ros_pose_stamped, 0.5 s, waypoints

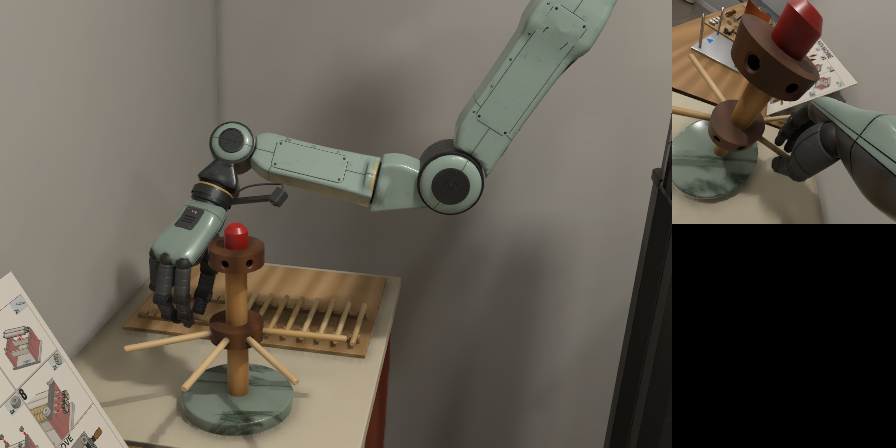R 636 171 136, 3 6 -100, 34 94 6, 18, tips 20 38 149, 31 75 150, 8 75 150, -13 48 79. Camera 246 1213 712, 15 -92 -36, -98 -17 3
pose: {position: {x: 0.6360, y: 0.1711, z: 0.1356}, orientation: {x: 0.172, y: 0.985, z: 0.031, w: 0.010}}
gripper: {position: 0.0180}
thumb: {thumb_x: 0.0196, thumb_y: 0.0376, thumb_z: 0.1488}
index: {index_x: 0.0309, index_y: 0.0747, index_z: 0.1498}
middle: {middle_x: 0.0081, middle_y: 0.0747, middle_z: 0.1497}
ring: {ring_x: -0.0135, ring_y: 0.0484, ring_z: 0.0792}

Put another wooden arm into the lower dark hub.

pose: {position: {x: 0.6386, y: 0.1412, z: 0.1654}, orientation: {x: 0.245, y: 0.969, z: 0.025, w: 0.006}}
gripper: {position: 0.0143}
thumb: {thumb_x: 0.0197, thumb_y: 0.0392, thumb_z: 0.1483}
index: {index_x: 0.0309, index_y: 0.0730, index_z: 0.1498}
middle: {middle_x: 0.0081, middle_y: 0.0729, middle_z: 0.1497}
ring: {ring_x: -0.0135, ring_y: 0.0486, ring_z: 0.0801}
